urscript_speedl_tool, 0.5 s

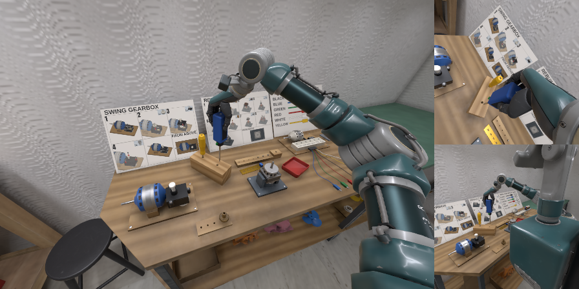R 8 249 459, -1 100 -1, -75 0 67, 36, tips 16 21 124, 21 72 125, 4 72 125, -13 69 122, -27 67 109. Base. Head -9 36. Camera 1361, 0 59 81, 100 0 0

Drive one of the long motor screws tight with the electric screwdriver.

speedl(in_tool([-0.070, -0.106, -0.043, -0.01, -0.01, 0.68]), a=5)
rq_move(199)
set_thumb([0.000, 0.000, 0.000])
set_index([0.000, 0.000, 0.000])
set_middle([0.000, 0.000, 0.000])
set_ring([0.000, 0.000, 0.000])
set_little([0.000, 0.000, 0.000])
set_base([0.000, 0.000, 0.000])
set_head([0.00, 0.00])
